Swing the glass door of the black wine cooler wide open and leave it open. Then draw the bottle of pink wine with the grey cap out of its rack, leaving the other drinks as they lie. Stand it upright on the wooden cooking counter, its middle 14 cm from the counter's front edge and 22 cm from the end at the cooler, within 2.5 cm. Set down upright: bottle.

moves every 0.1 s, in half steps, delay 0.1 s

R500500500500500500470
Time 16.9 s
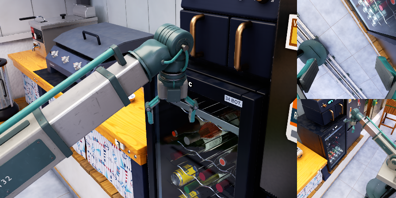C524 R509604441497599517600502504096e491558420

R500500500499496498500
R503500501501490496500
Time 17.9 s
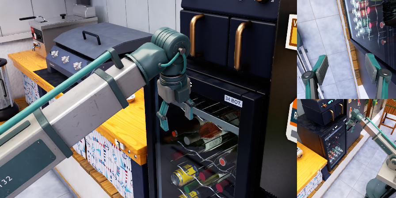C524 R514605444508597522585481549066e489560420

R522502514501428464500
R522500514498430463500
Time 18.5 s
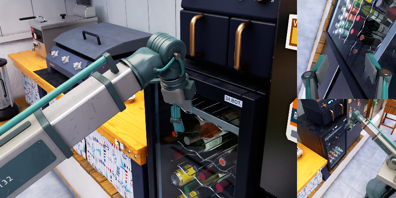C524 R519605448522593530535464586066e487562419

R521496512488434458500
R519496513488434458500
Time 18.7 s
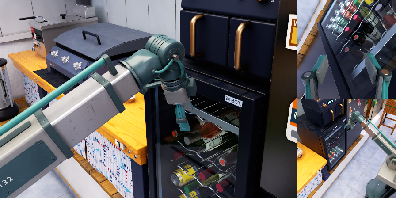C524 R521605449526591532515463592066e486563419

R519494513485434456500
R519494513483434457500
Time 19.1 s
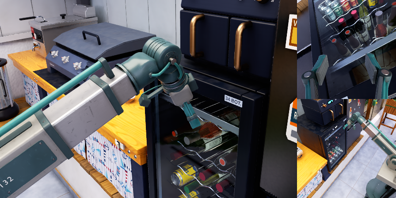C524 R524604451535586537473472592066e484565418

R518490509481442456500
R516492509482448460500
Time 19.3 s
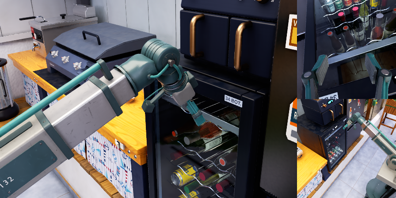C524 R525603452539584538454481587066e483565418

R513492508485458467500
R508494506490470476500
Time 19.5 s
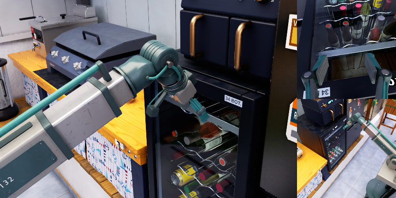C524 R526603452543581540441491580066e483566418

R505496503493482485500
hold
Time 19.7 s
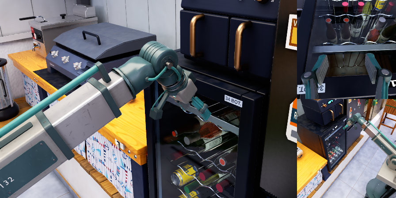C524 R527602453544579541434498575066e482567418

R501500502499496496500
R500500500
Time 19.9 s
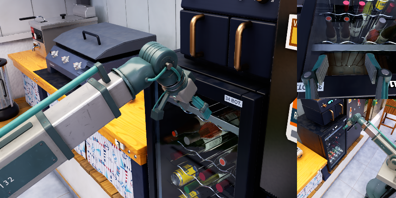C524 R527602453545579542432500574066e482567417

hold
R500500500
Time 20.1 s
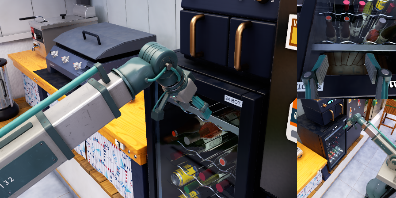C524 R527602453545579542432500573066e482567417

hold
B500503500
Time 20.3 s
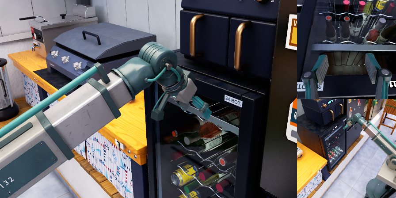C524 R527602453545579542432500573066e482567417

B500510498
B500519497
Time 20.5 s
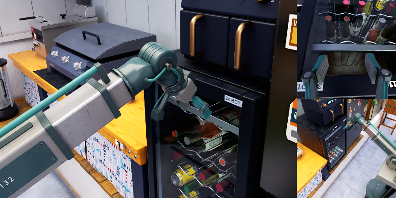C524 R527602453545579542432500573066e481567418

B500529495
B500539494
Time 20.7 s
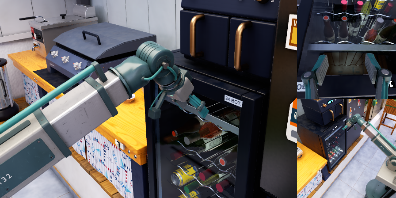C524 R525602456545579542432500574066e480567420

B500547492
B499553491
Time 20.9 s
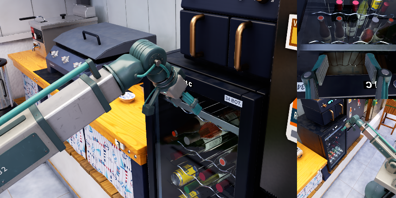C524 R520602462546579541433500574066e475567426

B499559490
B499563490
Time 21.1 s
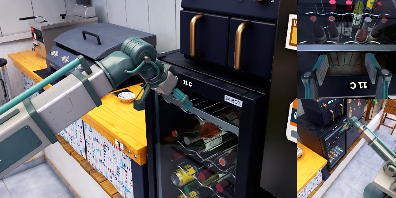C524 R514602470546579541434500575066e469567433

B498566489
B497568489
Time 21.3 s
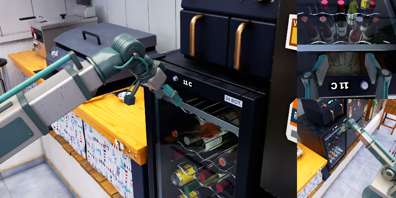C524 R508602479547579540435500576066e462567443

B496569488
B496568489
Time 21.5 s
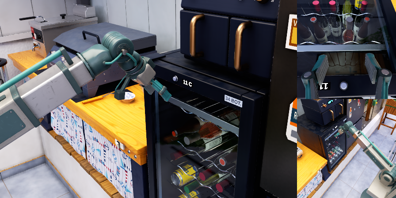C524 R500602488548579539437500578066e454567453

B496565489
B496560490
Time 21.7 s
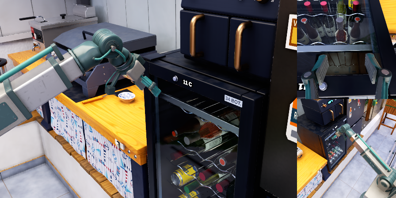C524 R493602497548579538438500579066e446567463

B495555491
B495549492
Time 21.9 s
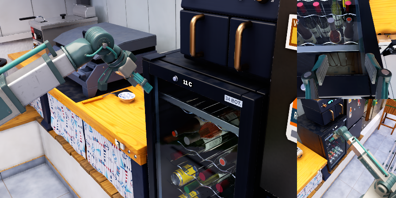C524 R486602505549579537439500580066e439567472

B496542493
B497533494
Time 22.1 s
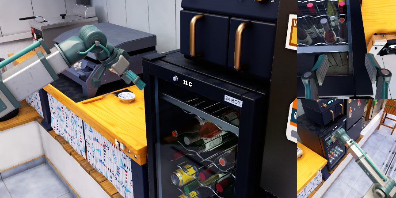C524 R481602512550579537440500580066e433567479

B498524496
B498514497
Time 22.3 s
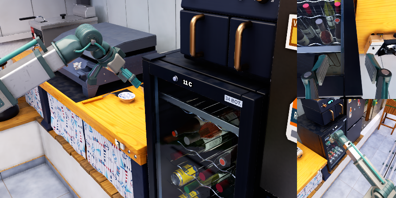C524 R478602516550579536441500581066e429567485

hold
hold
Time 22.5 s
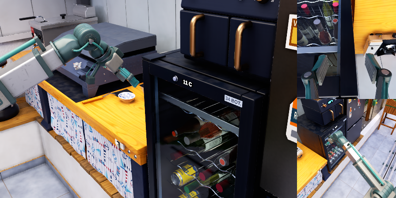C524 R477602517550579536441500581066e427567487

hold
hold
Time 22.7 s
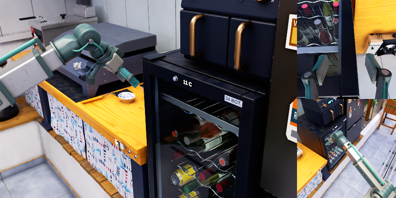C524 R477602516550579536441500581066e427567487

hold
hold
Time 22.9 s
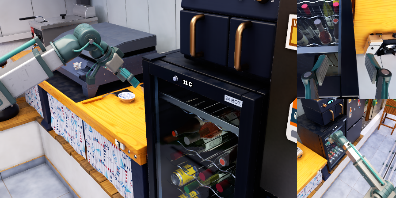C524 R477602517550579536441500581066e428567487

hold
R506504504
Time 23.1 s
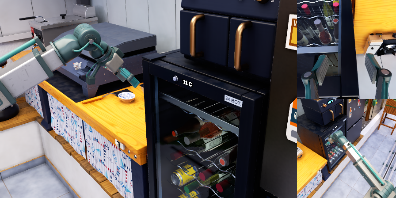C524 R477602517550579536441500581066e427567487

R513510513
R527518523
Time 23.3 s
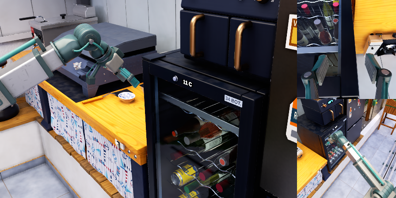C524 R477602517550579536441500581066e428567487

R537524534500498500500
R544526538
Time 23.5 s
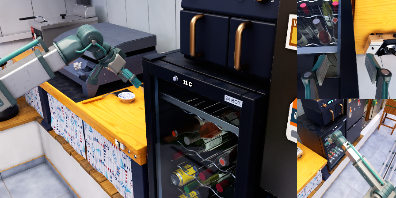C524 R479604519550579536441500581066e429568488

R547526539
R543520534
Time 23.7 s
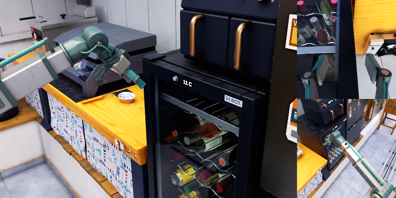C524 R483606522550579537441500581066e432569491

R537514528
R526506521
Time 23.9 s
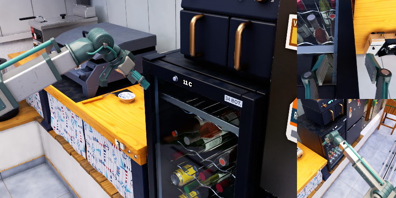C524 R486608525550579537441500580066e436571493

R517502513
hold
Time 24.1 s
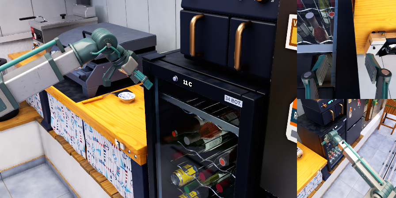C524 R489608526550579537441500580066e439571495

hold
R503500501500500500460
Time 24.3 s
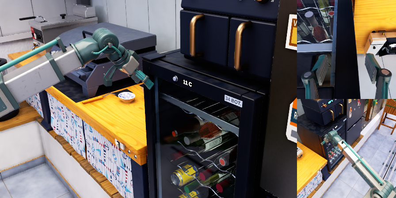C524 R489608527550579537441500580066e440571496

R500500500500500500460
R500500500500500500460
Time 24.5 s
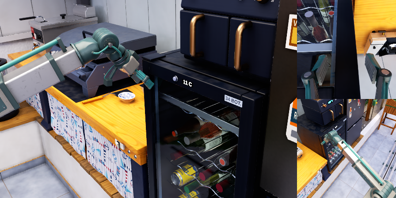C524 R489608527550579537441500580066e440571496

hold
R500500500500500500460
